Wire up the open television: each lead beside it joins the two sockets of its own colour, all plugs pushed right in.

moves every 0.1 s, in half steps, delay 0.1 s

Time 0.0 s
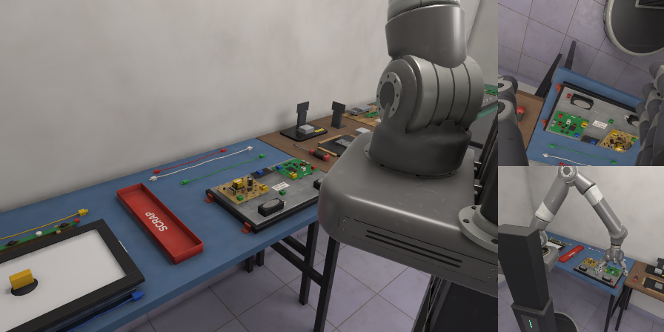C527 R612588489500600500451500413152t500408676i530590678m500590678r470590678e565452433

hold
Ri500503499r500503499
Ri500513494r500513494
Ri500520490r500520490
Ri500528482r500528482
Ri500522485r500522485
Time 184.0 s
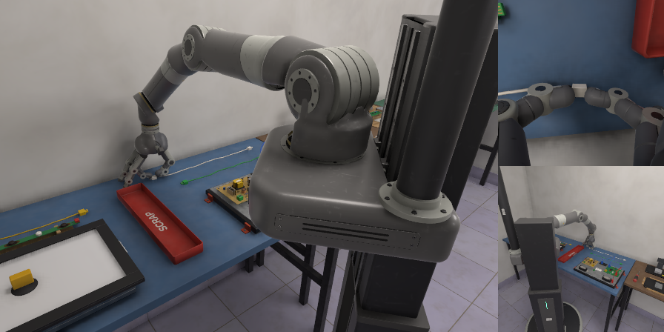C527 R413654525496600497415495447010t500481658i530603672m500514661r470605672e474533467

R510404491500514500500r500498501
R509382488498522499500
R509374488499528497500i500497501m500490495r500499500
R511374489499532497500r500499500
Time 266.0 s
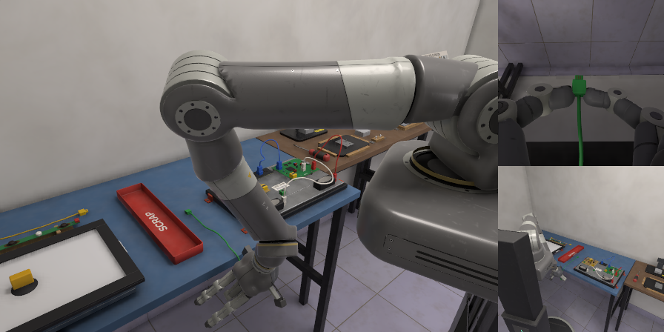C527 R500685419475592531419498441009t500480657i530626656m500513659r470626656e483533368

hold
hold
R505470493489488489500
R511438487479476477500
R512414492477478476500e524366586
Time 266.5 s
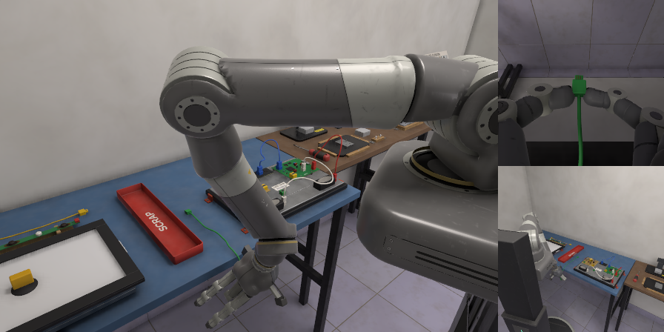C527 R500682418477593527421498438009t500480657i530626656m500513659r470626655e484529371

R508402495480484480500e540356587
R503398497483490483500e557356587
R502398501486496486500e571362584
R502402501490500488500e584374583
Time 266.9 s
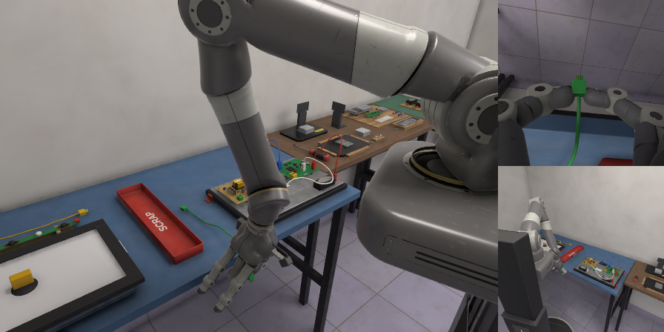C527 R502662416488599511430500429009t500480657i530626656m500513659r470626655e491499387

R499408502491504490500e594388584
R497418503490508492500e598410586
R495426509490512492500
R497428509490514492500
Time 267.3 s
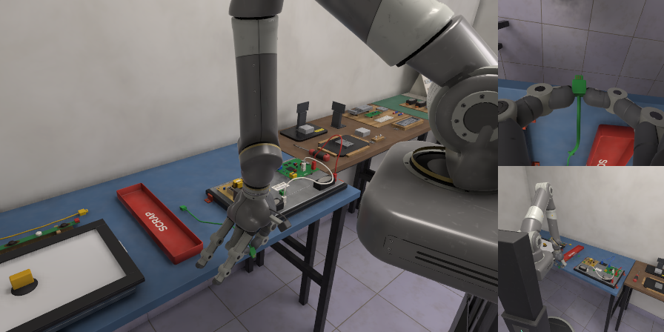C527 R502642416495600504428500430009t500480657i530626656m500513659r470626655e510475403

R494412517491530490500e605440556
R488392526490550488500e606438531
R482380530489568485500e595442508
R480376537489584483500e571452486
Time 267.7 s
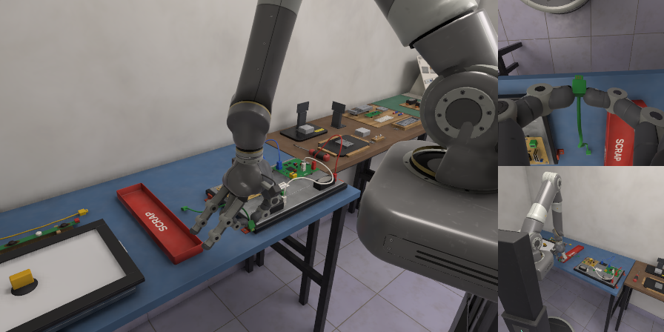C527 R501623420502600498414501449009t500480657i530626656m500513659r470626655e533461414

R476374542491596479500
R476376542494598476500
R485384546497598473500
R501396549500598472500
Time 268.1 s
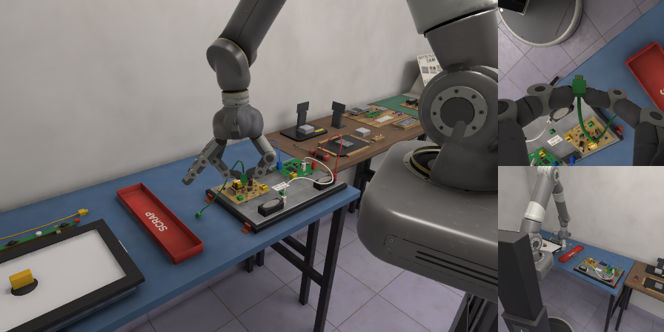C527 R497596429512599488402513514009t500480657i530626656m500513659r470626655e544452408

R523416553503596469500
R547434558504594465500
R569452560507594464500
R591470564510594461500
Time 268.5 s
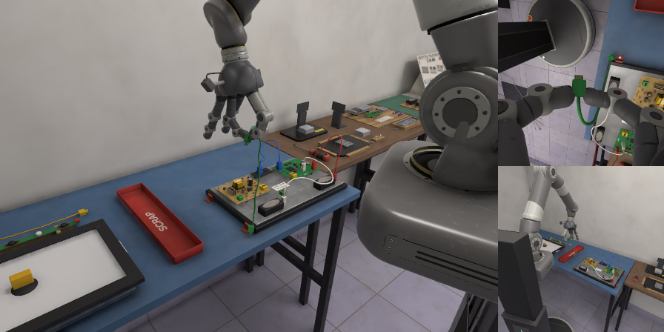C527 R502577440521595477441531575009t500480657i530626656m500513659r470626655e546450405

R607484568512592457500
R613490570514588456500
R613496570517586455500
R613504570520586452500
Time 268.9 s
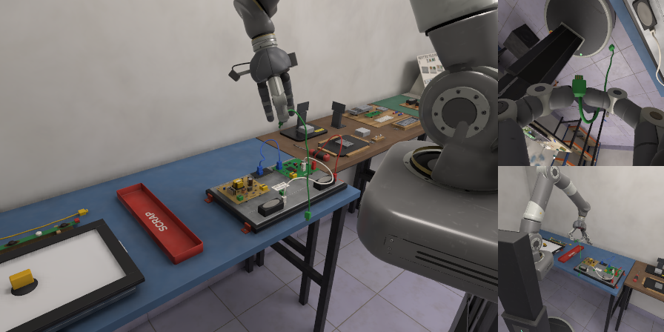C527 R525572455530590467514530594009t500480657i530626656m500513659r470626655e547451409

R600532569519576454500
R574570564517560461500e467562571
R540602553510540472500
R504622540
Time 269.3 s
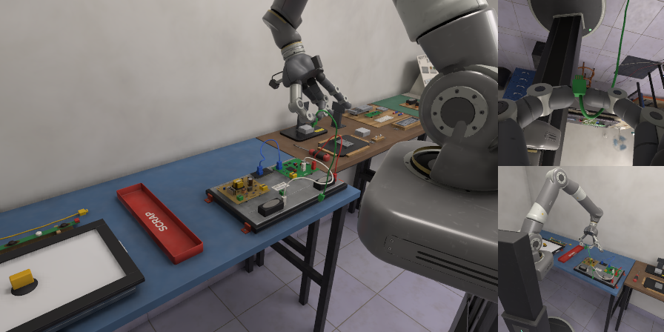C527 R546579469537584459570504571009t500480657i530626656m500513659r470626655e542461422

R479628535503502497500
R463624542
R453616553
R444608564
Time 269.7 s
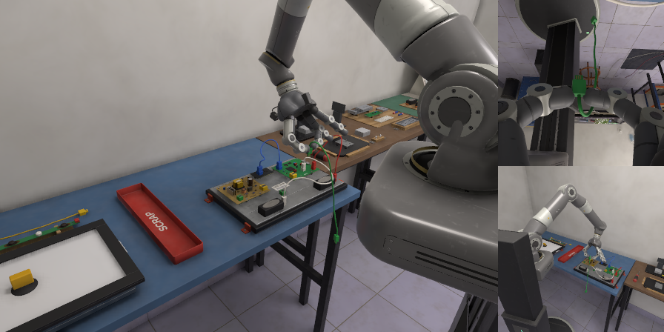C527 R544605478539582457576498565009t500480657i530626656m500513659r470626655e533482437

R443606566
R447606561
R461598543
R479582522
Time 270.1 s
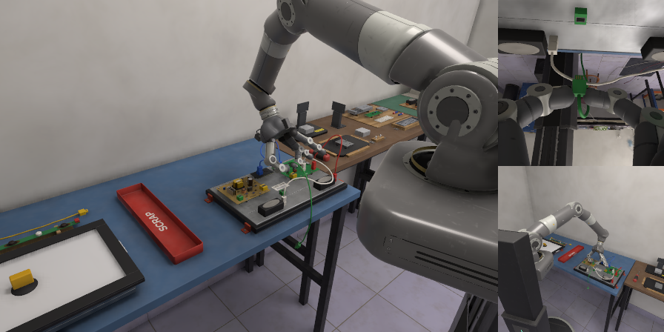C527 R533628492539581457576498565009t500480657i530626656m500513659r470626655e528510448

R492554505
R496522500
R497504501
hold
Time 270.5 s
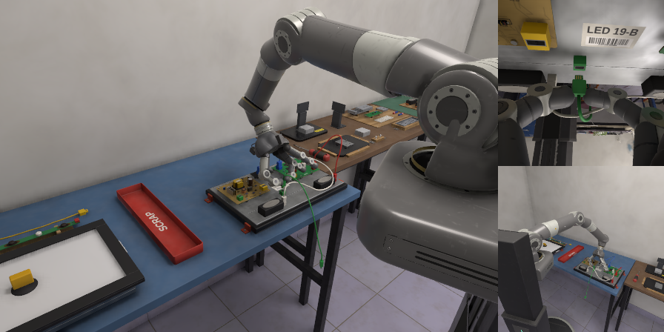C527 R530641495539582458575498566009t500480657i530626656m500513659r470626655e528522451

hold
hold
hold
hold
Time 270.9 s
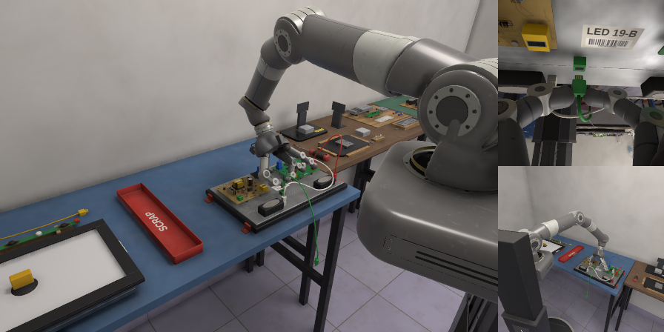C527 R530641495538582458575498566009t500480657i530626656m500513659r470626655e528522451

hold
hold
hold
hold
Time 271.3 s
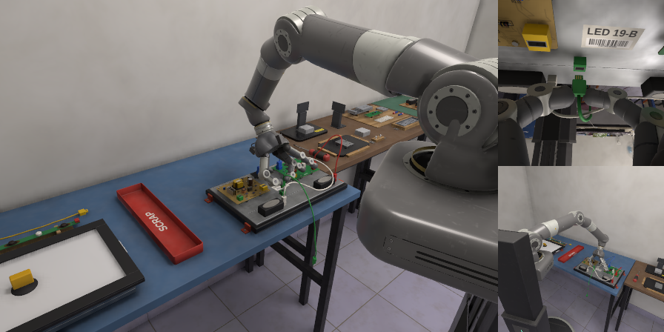C527 R530641495538582458575498566009t500480657i530626656m500513659r470626655e528522451

hold
hold
hold
hold
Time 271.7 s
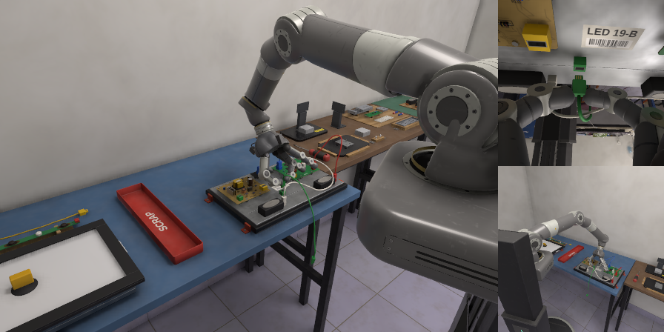C527 R530641495538582458575498566009t500480657i530626656m500513659r470626655e528522451

hold
hold
hold
hold
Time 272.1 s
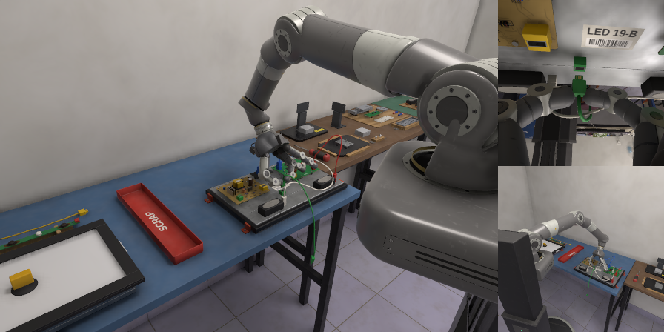C527 R530641495538582458575498566009t500480657i530626656m500513659r470626655e528522451

R497506503502500501500
R493512506504498501500
R497512501504498501500
R504510495
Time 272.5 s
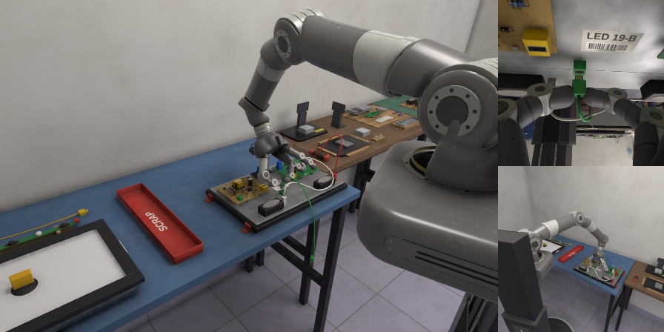C527 R529642496538583459575498566009t500480657i530626656m500513659r470626655e527522451

R507506494
R507504494
R503506497
R501508498
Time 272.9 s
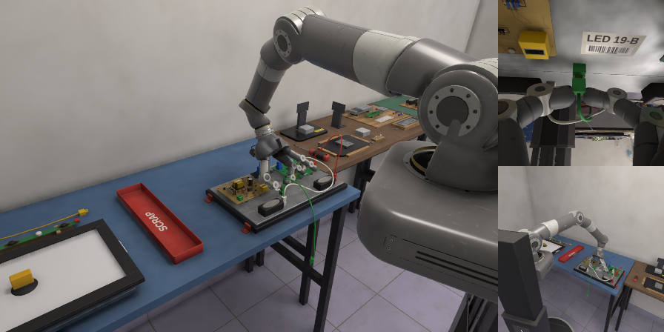C527 R530643495538584460575497566009t500480657i530626656m500513659r470626655e527521451

R498510499
R496510500
R500508500
R502510501
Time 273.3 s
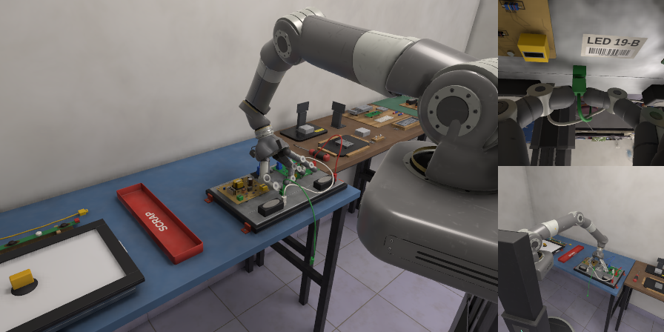C527 R530644495538584460575497566009t500481657i530626656m500513659r470626655e527523451

hold
R500506500
R499506497
hold
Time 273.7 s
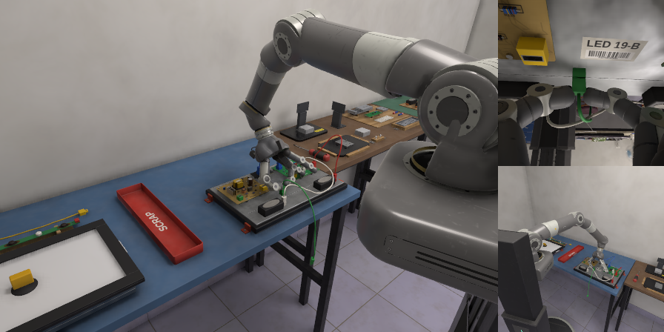C527 R530645495538584461575497566009t500481657i530626656m500513659r470626655e527523451

R500506500
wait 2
R500508500505500504500
R500510500511500511500
R500510500515500512500
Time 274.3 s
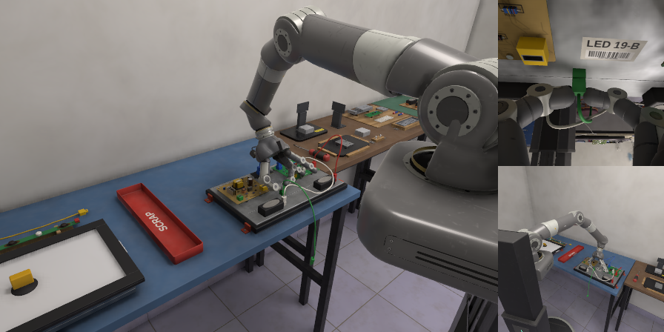C527 R530645495536586463575497566009t500481657i530626656m500513659r470626655e527522451

R497512501513500511500e511464500
R497516501
R497518501501500503500
R497520501
